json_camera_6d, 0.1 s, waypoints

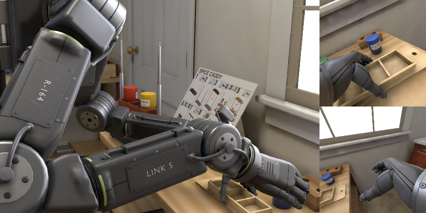R 206 143 732, 19 52 83, 96 8 -27, 72, tips 13 -3 105, 18 81 106, 3 82 105, -11 82 102, -24 83 89. L 213 241 1099, 12 99 -8, -93 8 -36, 81, tips 13 11 103, 18 -89 104, 3 -89 105, -10 -90 102, -23 -88 86. Base. Camera 526, 1 -97 -24
{"right": {"position": [0.206, 0.143, 0.732], "rotation": [0.205, -0.849, 0.487, 0.960, 0.077, -0.271], "gripper": 0.072, "thumb": [0.013, -0.003, 0.105], "index": [0.018, 0.081, 0.106], "middle": [0.003, 0.082, 0.105], "ring": [-0.011, 0.082, 0.102], "little": [-0.024, 0.083, 0.089]}, "left": {"position": [0.213, 0.241, 1.099], "rotation": [0.347, -0.121, -0.930, -0.930, 0.083, -0.358], "gripper": 0.081, "thumb": [0.013, 0.011, 0.103], "index": [0.018, -0.089, 0.104], "middle": [0.003, -0.089, 0.105], "ring": [-0.010, -0.090, 0.102], "little": [-0.023, -0.088, 0.086]}, "base": [0.000, 0.000, 0.000]}

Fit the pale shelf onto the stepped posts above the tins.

{"right": {"position": [0.205, 0.142, 0.732], "rotation": [0.204, -0.849, 0.487, 0.960, 0.077, -0.269], "gripper": 0.072, "thumb": [0.013, -0.004, 0.105], "index": [0.018, 0.081, 0.106], "middle": [0.003, 0.081, 0.105], "ring": [-0.011, 0.082, 0.102], "little": [-0.024, 0.083, 0.089]}, "left": {"position": [0.213, 0.241, 1.099], "rotation": [0.347, -0.123, -0.930, -0.930, 0.083, -0.358], "gripper": 0.080, "thumb": [0.012, 0.011, 0.104], "index": [0.018, -0.089, 0.104], "middle": [0.003, -0.089, 0.105], "ring": [-0.011, -0.091, 0.102], "little": [-0.023, -0.088, 0.086]}, "base": [0.000, -0.001, 0.000]}
